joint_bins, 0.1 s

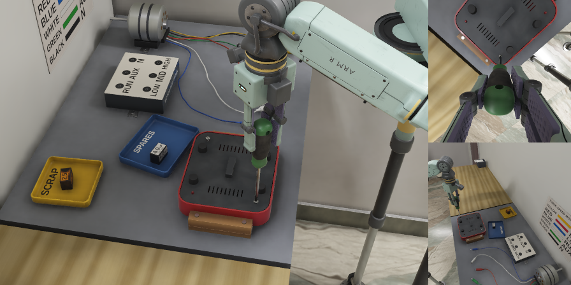R joints -94 109 57 119 56 108 24, 520 163 221, 0 0 -100, -87 -50 0, 31. Torso joints 585. Base. Camera 659 885 886, -6 -73 -68, -100 8 0

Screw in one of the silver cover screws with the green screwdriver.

128 128 128 128 128 128 169 2 128 128 128 128
